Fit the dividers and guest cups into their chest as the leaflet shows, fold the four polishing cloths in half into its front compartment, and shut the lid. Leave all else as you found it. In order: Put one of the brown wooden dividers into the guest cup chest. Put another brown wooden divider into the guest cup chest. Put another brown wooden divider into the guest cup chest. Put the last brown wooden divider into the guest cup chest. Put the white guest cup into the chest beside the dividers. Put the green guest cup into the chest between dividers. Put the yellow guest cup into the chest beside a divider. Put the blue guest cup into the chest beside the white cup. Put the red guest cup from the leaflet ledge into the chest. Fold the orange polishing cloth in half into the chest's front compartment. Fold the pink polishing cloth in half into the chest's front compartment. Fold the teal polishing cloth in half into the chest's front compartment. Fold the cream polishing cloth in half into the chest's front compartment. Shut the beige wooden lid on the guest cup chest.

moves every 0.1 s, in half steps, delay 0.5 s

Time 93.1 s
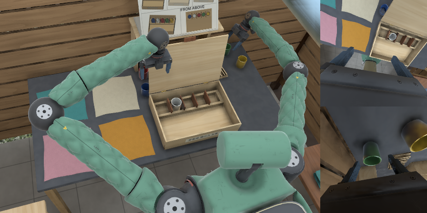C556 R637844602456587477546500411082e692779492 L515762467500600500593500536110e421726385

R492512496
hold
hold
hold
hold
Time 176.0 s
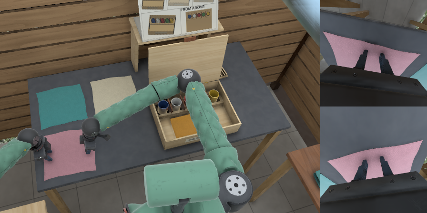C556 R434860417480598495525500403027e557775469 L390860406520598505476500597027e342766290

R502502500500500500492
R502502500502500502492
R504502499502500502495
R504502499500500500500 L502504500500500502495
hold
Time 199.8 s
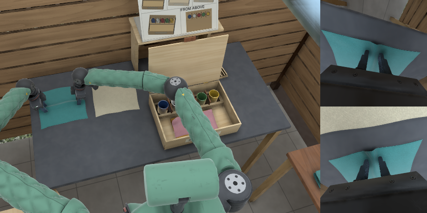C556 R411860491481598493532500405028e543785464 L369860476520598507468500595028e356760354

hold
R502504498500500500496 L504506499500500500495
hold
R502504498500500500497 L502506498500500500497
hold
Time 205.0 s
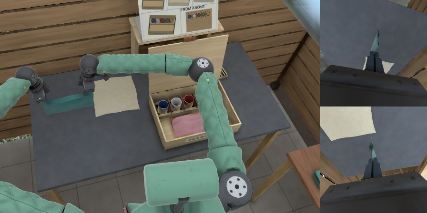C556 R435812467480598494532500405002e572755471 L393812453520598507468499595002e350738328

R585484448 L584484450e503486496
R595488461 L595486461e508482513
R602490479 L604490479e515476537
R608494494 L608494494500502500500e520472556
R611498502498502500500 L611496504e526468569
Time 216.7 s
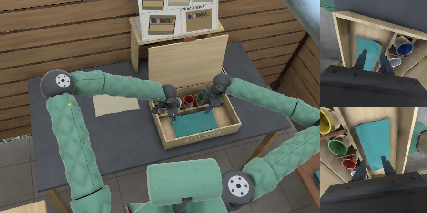C556 R582829467480598494529500404046e704771413 L540829453520598506470500596046e423718407

R393494456e423488582 L392496462500504500500e411506434
R395494458500504500500e417488581 L394496464500504500500e413504431
R397494458e412488578 L394494464500504500500e416506427
R397496458500504500500e406490575 L394496464500504502500e416516423
R395496460500508500500e400488574 L393496472500508502500e419520421
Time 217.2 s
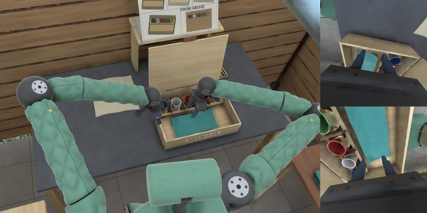C556 R561828459480598495527500404046e690767430 L518828446520598506473500596046e403717394

R396496466500512500500e397488568 L393496484500512500500e426528424
R406498476500518502500e405490557 L402500506498518500500e440536443
R427502489500524502500 L420502524498524500500e460536468
R444504498500528502500 L439504542500528502500
R455504503500528500500 L453502546502528502500
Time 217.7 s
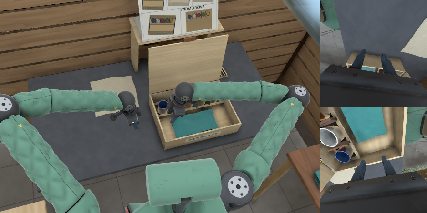C556 R534826448480598495523500403046e667764450 L491826438520598506477499597046e380719374

R459504506500528500500 L460504549500528500500
R462504509502528500500 L464504549500528500500
R461504506502528500500 L464506551500528500500e507526523
R461504506500528500500 L468504552502528500500
R460504508500528500500 L470504550502528500500
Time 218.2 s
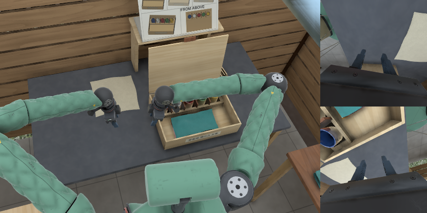C556 R513826445479598499504500400046e647762461 L469826443521598501496500600046e370727365

R458504510500528500500e453492517 L470504550500528500500
R458504508500528500500 L468504550500528500500
R456502508502528500500 L470504550502528500500e515520533
R454504507502528500500 L475504549502528500500
R454504509500528502500 L475504549500528502500
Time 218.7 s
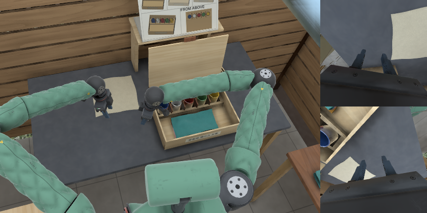C556 R503827447480598504479500402046e636762465 L460827456521598496521500598046e370734369

R454506511500528502500 L475506549500528502500
R454504513502528500500 L477504549502526500500
R454504513502528500500 L479506549502528500500
R455506516500528500500 L482508550500528500500e530520541
R460508522500528500500 L490510553500528500500e537520548
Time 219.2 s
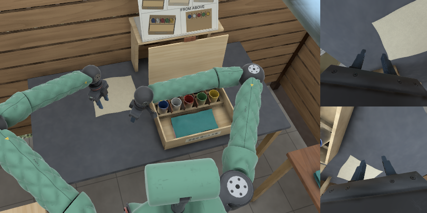C556 R491828450482598509455500411046e622760469 L452828470519598490546500589046e373739376

R466512527500528500500 L492510557502526500500e541520551
R467514532502528500500 L499514563502528500500e546528555
R470518536502528500500 L504516565500528502500
R477522545500528500500 L514522571500528502500
R484526552500528502500 L519524576502528500500
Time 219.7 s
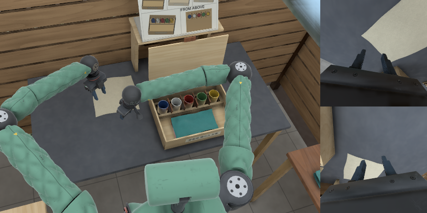C556 R479829454485598513434500425046e609761472 L446829483516598486566500575046e379744385

R488528557500528502500e477516503 L523530578502528500500
R487528559502528500500 L524528580502528500500
R488524557502526500500 L525526575502526502500
R488528551500524500500 L524528568502524502500
R489524547500522500500 L519524560502522500500
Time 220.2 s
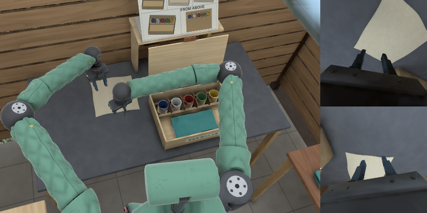C556 R472834464489598517417500444046e601764473 L447834501512598482583500556046e393751399

R490526539502518500500 L515526547502518500500
R494530529502512500500 L511532534502514500500
R495536518502508500500 L509536522500508500500
R497540508 L504540511500504500500
R498540502500502500500 L502542502
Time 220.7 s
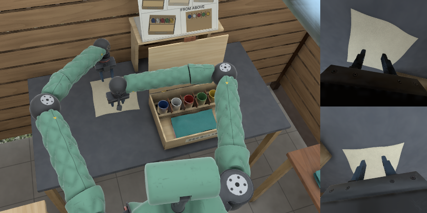C556 R468841479493598518406500465046e596767473 L453841521508598480594500535046e413760414

R500540500e488520500 L500542500
R500542498 L500540498e521532509
R500534498 L501534496
R498524498 L500522498
R501518496 L500518498
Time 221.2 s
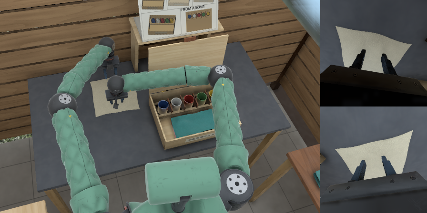C556 R467849485495598520404500473046e593772473 L455850528506598479596499526046e422768419

R501514496 L498512498
R500510498 L499510496
R500510498 L501510496
hold
R500504500 L500506498
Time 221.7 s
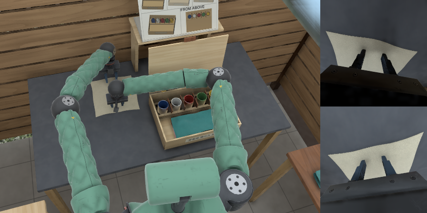C556 R467858485495598520404500474046e592776473 L456858528506598479596500526046e423773420

hold
hold
R500504498500500500495 L500506498500500500495
hold
hold
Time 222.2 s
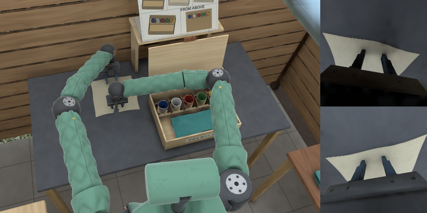C556 R467860485495598520404500474046e592777473 L455860528506598480596500526046e424774420

R500504498500500500495 L501506496502500500495
hold
R500504498500500500495 L499506496500500500495
hold
R500504500500500500495 L499506496500500500495
